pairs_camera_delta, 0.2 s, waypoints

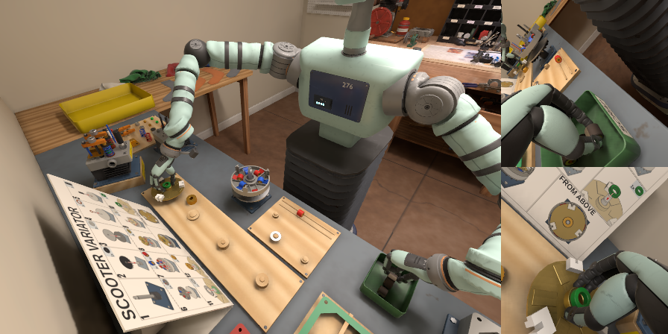R -287 64 769, 2 76 65, -76 44 -49, 23, tips 12 20 104, 20 55 105, 5 56 105. L 344 260 542, 3 75 66, 72 44 -54, 7, tips 13 -25 104, 13 -51 106, 6 -38 53. Base. Camera 580, -4 -75 -66

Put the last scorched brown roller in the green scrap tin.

R: position x=+0 y=-1 z=-1 grip=-15 thumb thumb_x=+1 thumb_y=+14 thumb_z=-3 index index_x=-1 index_y=-8 index_z=-2 middle middle_x=+0 middle_y=-7 middle_z=-2 | L: position x=+0 y=+0 z=+0 rotation rx=-0.1 ry=+0.0 rz=+0.0 grip=+2 thumb thumb_x=+0 thumb_y=+2 thumb_z=+0 index index_x=+0 index_y=-1 index_z=+0 middle middle_x=+0 middle_y=+0 middle_z=+0 | base forward=+0 left=+0 turn_left=+0.0
